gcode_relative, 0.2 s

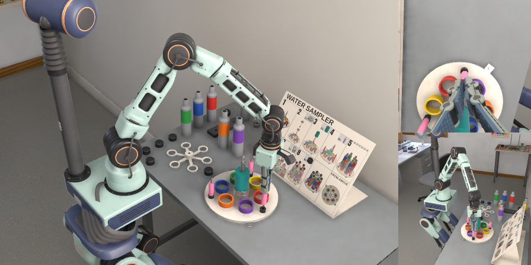R 393 -294 128, -1 0 -100, -93 -36 1, 4. Base. Camera -561 -1100 1264, 51 62 -59, 77 -64 0

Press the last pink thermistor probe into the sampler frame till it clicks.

G91 G1 X0.1 Y-0.3 Z-1.5 A0.0 B0.0 C0.0 S0.0
